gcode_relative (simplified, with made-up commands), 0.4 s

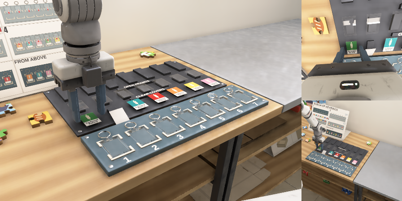R 514 197 19, 0 0 -100, 36 -93 0, 46. Camera 0 197 317, 85 -23 -47, -24 -97 2

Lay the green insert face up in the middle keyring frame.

G91 G1 X0.1 Y0.0 Z-7.1
